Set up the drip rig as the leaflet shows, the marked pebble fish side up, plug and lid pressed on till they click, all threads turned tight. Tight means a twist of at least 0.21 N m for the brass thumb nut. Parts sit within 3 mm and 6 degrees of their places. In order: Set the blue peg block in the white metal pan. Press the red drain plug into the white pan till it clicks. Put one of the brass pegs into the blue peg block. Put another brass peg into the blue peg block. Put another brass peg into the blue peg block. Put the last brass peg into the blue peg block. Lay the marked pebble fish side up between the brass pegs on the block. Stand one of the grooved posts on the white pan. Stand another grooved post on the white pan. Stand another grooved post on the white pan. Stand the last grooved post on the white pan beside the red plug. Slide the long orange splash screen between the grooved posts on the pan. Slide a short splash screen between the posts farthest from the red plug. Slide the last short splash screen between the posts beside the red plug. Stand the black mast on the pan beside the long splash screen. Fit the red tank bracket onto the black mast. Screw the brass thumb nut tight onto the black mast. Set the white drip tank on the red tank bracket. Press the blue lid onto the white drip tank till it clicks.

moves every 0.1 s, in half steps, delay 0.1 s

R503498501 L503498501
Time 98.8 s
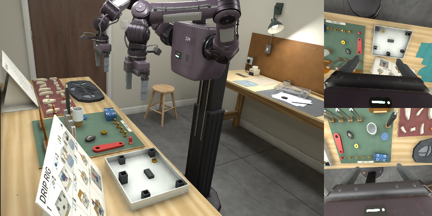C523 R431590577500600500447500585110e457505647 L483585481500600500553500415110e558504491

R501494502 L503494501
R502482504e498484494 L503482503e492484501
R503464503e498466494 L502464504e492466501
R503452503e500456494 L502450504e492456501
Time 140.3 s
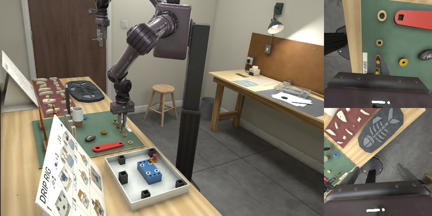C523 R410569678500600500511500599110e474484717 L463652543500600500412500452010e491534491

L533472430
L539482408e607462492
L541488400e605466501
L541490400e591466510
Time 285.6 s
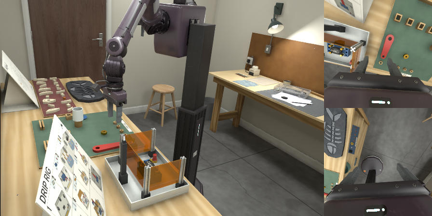C523 R460569741500600500558500582110e534485744 L460621500500600500441501580055e489487532

L488514544500520500500e488502498
L490530537500510500500
L494554522
L501576508
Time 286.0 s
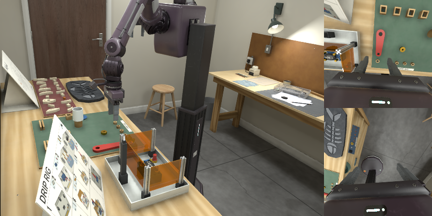C523 R460569741500600500558500582110e534485744 L457626509500600500452500588055e486491530

L502592499
L502598499
L503586501e459574480
L503566501e473558487
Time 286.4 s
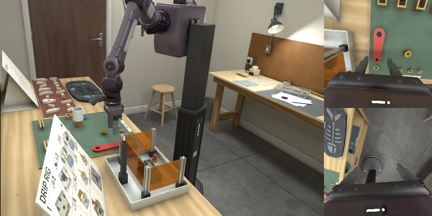C523 R460569740500600500557500582110e534485744 L457647509500600501452500588055e476507525

L503544501
L503526501
L504510500
hold
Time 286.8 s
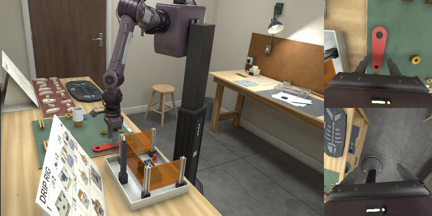C523 R460569741500600500558500582110e534485744 L457656509500600500452500588055e473513524

hold
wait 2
L503500501
hold
hold
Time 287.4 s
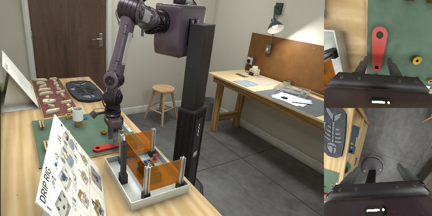C523 R460569741500600500557500582110e534485744 L457656509500600500452500588055e473513524

hold
L504512498
L504526498
L502526499
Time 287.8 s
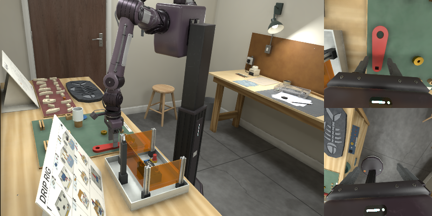C523 R460569741500600500557500582110e534485744 L458659509500600500452500588055e471516524

L503520501
L503510501
hold
hold
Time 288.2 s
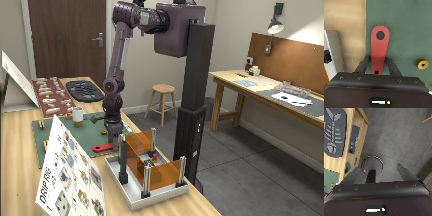C523 R460569741500600500557500582110e534485744 L457662509500600500452500588055e469518524

L504498500500500500460
L502498499500500500460
L502498499500500500460
L503500501500500500460
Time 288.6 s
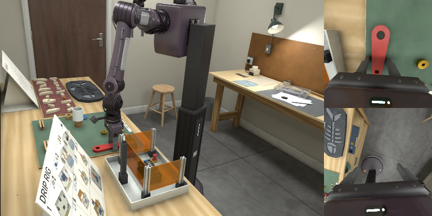C523 R460569741500600500557500582110e534485744 L457662509500600500452500588037e469518524

L503500501500500500463
hold
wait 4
L504478500
L505452502
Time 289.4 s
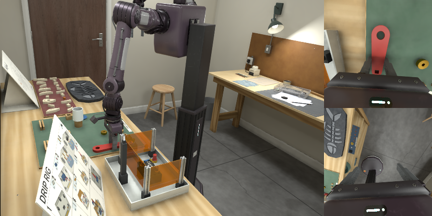C523 R460569741500600500558500582110e534485744 L458661509500600500452500588036e470517524

L504426500
L504408500e550426510
L507404495e550426516
L508410488502498499500e541434520
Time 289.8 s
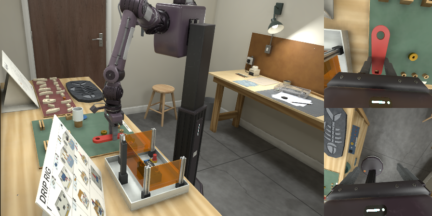C523 R460569741500600500557500582110e534485744 L458644509500600500452500588036e480501526

L509432481502486499500
L512454477500472500500
L514470477500466500500
L513478479500464500500
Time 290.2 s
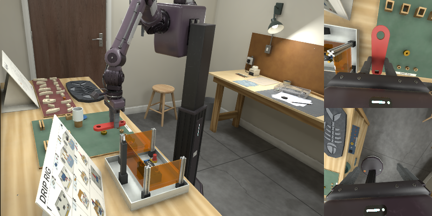C523 R460569741500600500557500582110e534485744 L460631505501600501440500580036e487494529

L513482484500462500500
L511484485500462500500
L513484484500462500500
L512484482500462500500
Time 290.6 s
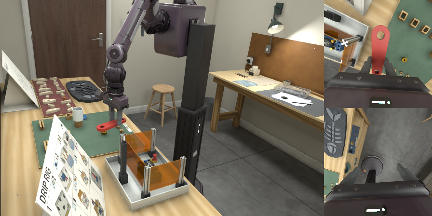C523 R460569741500600500557500582110e534485744 L462627501501600501420500560036e491493529

L512486482498464501500e504494505
L510486483500464500500e500492504
L513486484500462500500e493490505
L512486482498462501500e495492504
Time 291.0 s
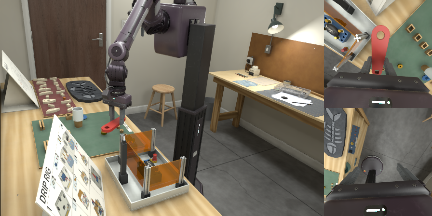C523 R460569741500600500557500582110e534485744 L464624497500600501406500535036e492491530

L512486482501464502500e500494504
L512486482501464502500e495494504
L512486482500464500500e499496503
L512486482500462500500
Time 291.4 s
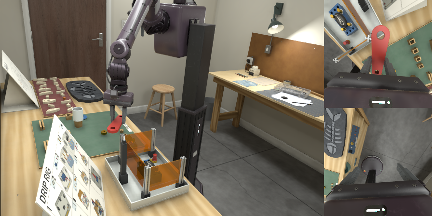C523 R460569741500600500557500582110e534485744 L466622493500600501400500507036e492490531

L512488482500462500500e511500500
L514488481500464500500e494496502
L513488479498464501500e496498502
L512488482498462501500
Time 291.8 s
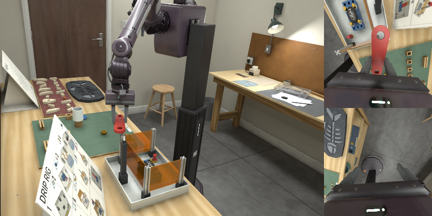C523 R460569741500600500558500582110e534485744 L468619488500600501402500478036e493489531

L512488482500462500500
L514488481500464500500
L514488481500464500500
L512488482500462500500e496498500
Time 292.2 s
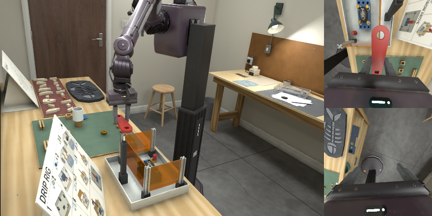C523 R460569741500600500557500582110e534485744 L471617484499600500413500451036e496490531

L512488482500462500500e494498500
L512488482500464500500
L512488482500464500500
L514488481500464500500
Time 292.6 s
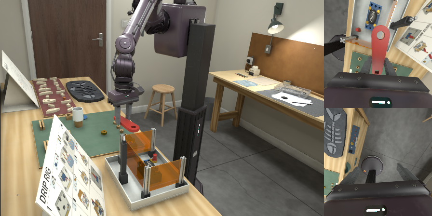C523 R460569741500600500557500582110e534485744 L472615480499600500430500428036e497490531

L513486479500462500500
L514486481500462500500
L512488482498464501500
L512488482498464501500
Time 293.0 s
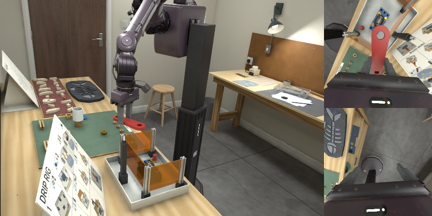C523 R460569741500600500558500582110e534485744 L475612476499600500454500411036e500492530

L511488480500462500500
L512488482500462500500
L512488482500464500500
L514488481500464500500
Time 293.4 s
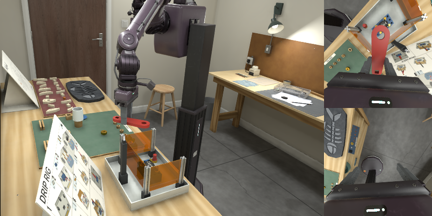C523 R460569741500600500557500582110e534485744 L477610472499600500481499402036e503494530

L514488481500462500500
L514490481500462500500
L514490481500464500500
L513490479500464500500
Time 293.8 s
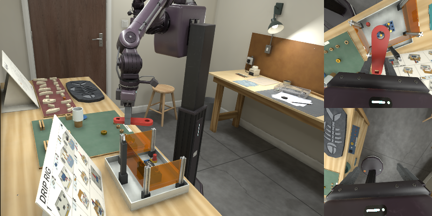C523 R460569741500600500557500582110e534485744 L479608467500600500509500400036e505496529

L513490479500462500500
L513490479500464500500
L517490473500464500500
L522492465500468500500
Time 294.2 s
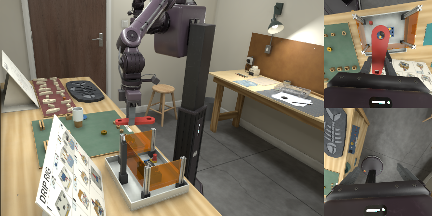C523 R460569741500600500557500582110e534485744 L482606463500600500537500407036e505499527

L524502459500480500500
L523516462
L514522477
L507520491
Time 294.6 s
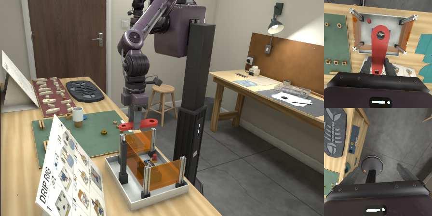C523 R460569741500600500557500582110e534485744 L486608454500600500548500412036e502506524

L504510500
L503502503
L503498503500498500500
hold
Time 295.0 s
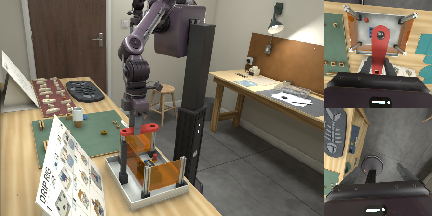C523 R460569741500600500557500582110e534485744 L486610454500600500548500412036e502507524

hold
hold
hold
hold
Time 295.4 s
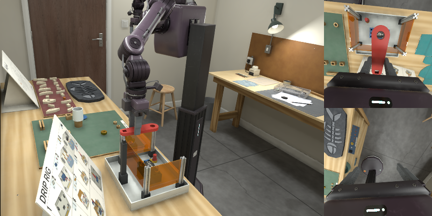C523 R460569741500600500557500582110e534485744 L486610454500600500549500413036e502507524

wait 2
L502498499
L502500499
L502504499
L502504499
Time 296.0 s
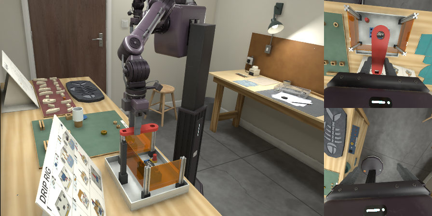C523 R460569741500600500558500582110e534485744 L486610454500600500549500413036e501508524

L503506501
L503506501
L503506501
L504508500
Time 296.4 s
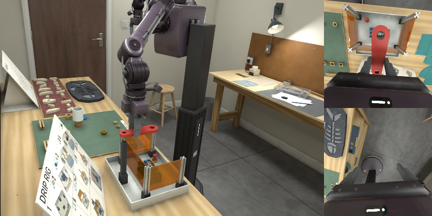C523 R460569741500600500557500582110e534485744 L486612454500600500549500413036e501509524

L504508500
L503508501
L503506501
L503506501
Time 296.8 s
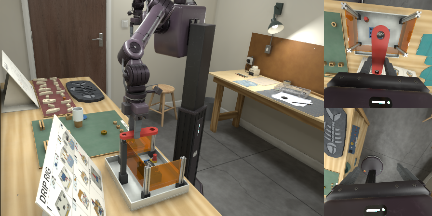C523 R460569741500600500557500582110e534485744 L486614454500600500549500413036e501510523

L503506501
hold
hold
hold
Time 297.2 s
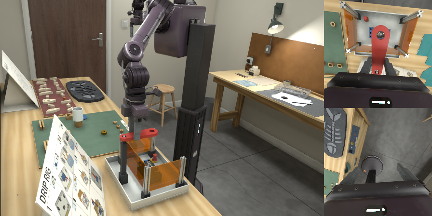C523 R460569741500600500557500582110e534485744 L486615454500600500549500413036e501511523

hold
L502498499
L502500499
L503504501
L504506500
L504506500
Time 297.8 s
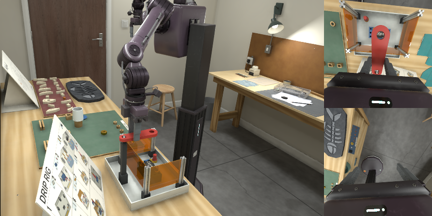C523 R460569741500600500557500582110e534485744 L486616454500600500549500413036e501512523

L503508501
L503508501
L502508499
L502506499
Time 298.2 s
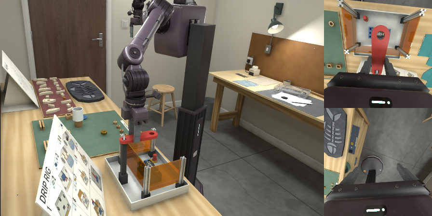C523 R460569741500600500557500582110e534485744 L486618453500600500549500413036e501513522

L503504501
hold
hold
hold
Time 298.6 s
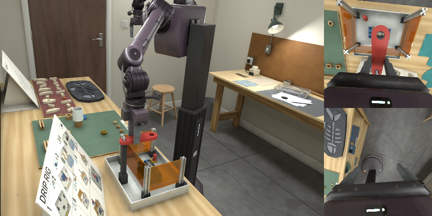C523 R460569741500600500558500582110e534485744 L486619453500600500549500413036e501513522

L503502501500500500519
hold
hold
hold
hold
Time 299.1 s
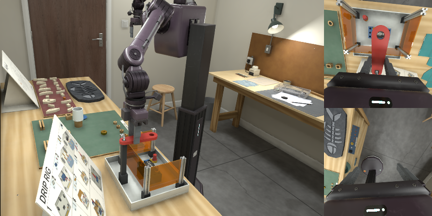C523 R460569741500600500558500582110e534485744 L486619454500600500549500413047e501514522

hold
hold
hold
L503478501
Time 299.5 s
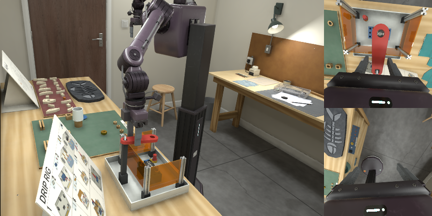C523 R460569741500600500557500582110e534485744 L486619454500600500549500413055e501514522

L502458504
L494456518
L485466537500502500489
L473484559500510500500
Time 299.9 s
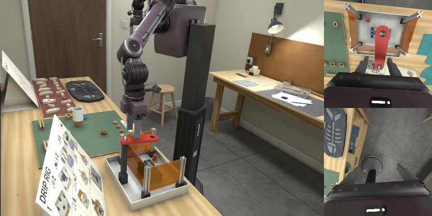C523 R460569741500600500557500582110e534485744 L484611457500600499548499412055e504506525

L462504579500518500500
L457522590500526500500
L456532590501530502500e507480510
L456536590501532502500e485476506
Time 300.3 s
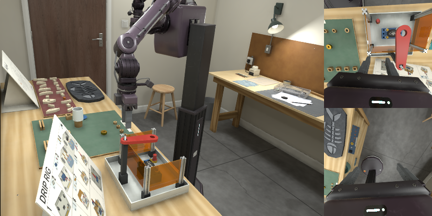C523 R460569741500600500558500582110e534485744 L474615476500600499532499405044e508499528

L456538590500532500500e461470506
L456538590502532499500e441470505
L455538593503534501500e428474504
L456538592501532502500e432484503
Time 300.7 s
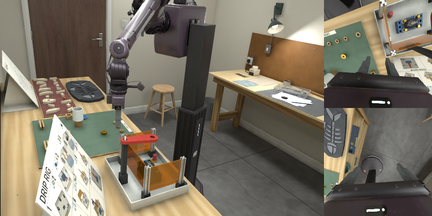C523 R460569741500600500557500582110e534485744 L463624496500600500507500400044e496493529

L458538591501532502500
L457538590500532500500
L456538590500532500500
L457540590500532500500
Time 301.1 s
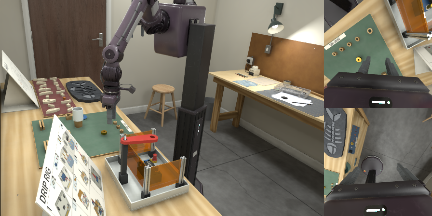C523 R460569741500600500558500582110e534485744 L453633516500600500482500402044e485495528

L457542588501532502500
L459552582501526502500
L463560572500516500500
L477562549500508500500
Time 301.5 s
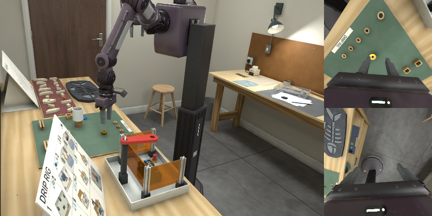C523 R460569741500600500557500582110e534485744 L444644534500600500464500407044e473505526

L489558526
L498542512
L503526503
hold
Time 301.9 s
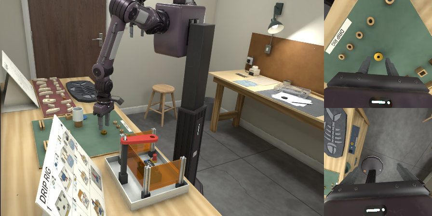C523 R460569741500600500558500582110e535485744 L442654537500600500463500407044e465513526

L502500499
hold
hold
L503514501
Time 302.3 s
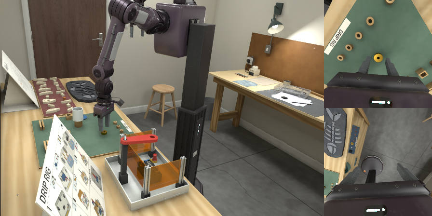C523 R460569741500600500557500582110e534485744 L442655537500600500463500407044e465514526

L503528501
L502528499
L502520499
L504510498
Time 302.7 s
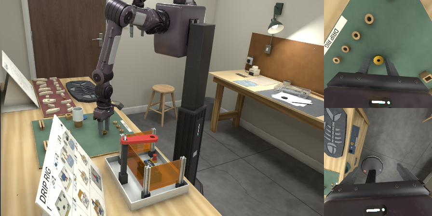C523 R460569741500600500557500582110e534485744 L442661537500600500463500407044e460518527

L504502500
hold
L503498501500500500460
L503498501500500500460
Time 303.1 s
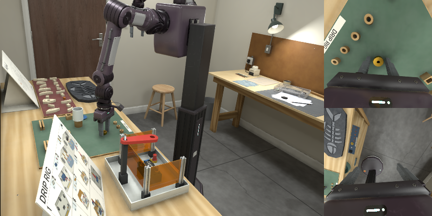C523 R460569741500600500557500582110e535485744 L442661537500600500463500407044e460518527

L501498502500500500460
hold
L502498499500500500467
hold
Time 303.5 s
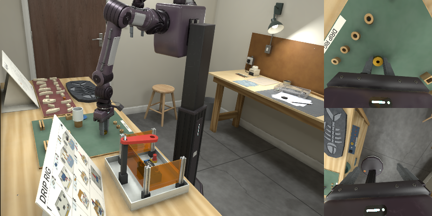C523 R460569741500600500557500582110e534485744 L442661537500600500463500407028e460518527

hold
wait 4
L504478498
L507456491
L516440471500494500500e552454489
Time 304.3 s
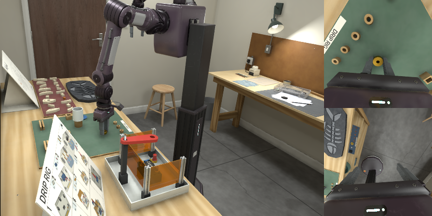C523 R460569741500600500557500582110e534485744 L442658537500600500463500407028e463515526

L524430455500486500500e564446493
L531432439501478502500e563444500
L531440430500470500500e557452502
L530448427500464500500
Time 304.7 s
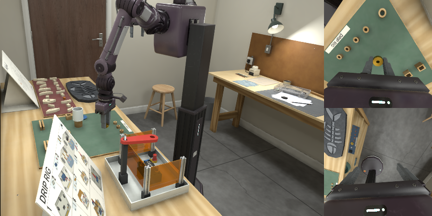C523 R461569741500600500558500582110e534485744 L447644526500600500475500403028e477503526

L531452424500462500500
L535454422500464500500
L535454422500464500500
L535454424501464502500
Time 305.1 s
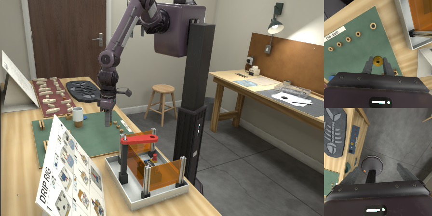C523 R460569741500600500557500582110e534485744 L454633509500600500503500400028e487496527

L535454424501464502500
L535456422500464500500
L533456423500464500500
L533454423498464501500
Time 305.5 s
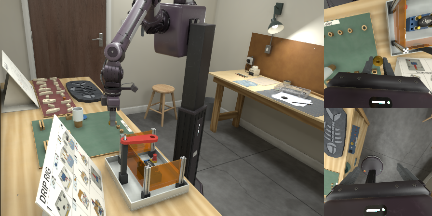C523 R460569741500600500558500582110e534485744 L461624492499600500530501405028e493494529

L535454422498464501500
L535454422500464500500
L535454422500464500500
L535456424498464501500
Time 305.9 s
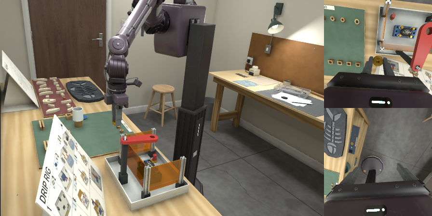C523 R460569741500600500557500582110e534485744 L468614475499600500556500417028e496494529

L535458422498466501500
L536462420500472500500
L533472423500480500500
L528494438
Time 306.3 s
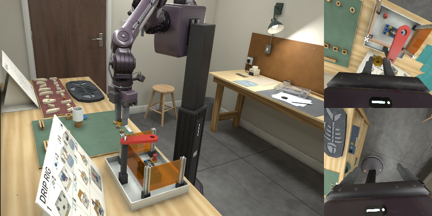C523 R460569741500600500557500582110e534485744 L475605457499600500574501432028e495500526

L521514457
L512520477
L506518493
L504510500
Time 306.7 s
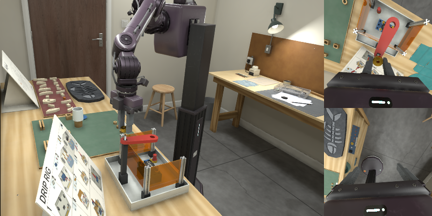C523 R460569741500600500557500582110e534485744 L478608449499600499575500434028e493507523

hold
L503498501
hold
hold
hold
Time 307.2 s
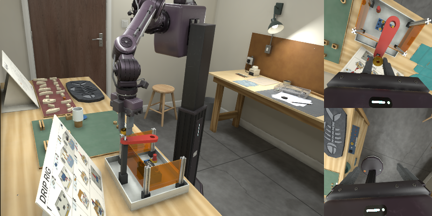C523 R460569741500600500558500582110e534485744 L478609449499600499575500434028e493507523

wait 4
L505500502
L506500504
L504502505
L503504503
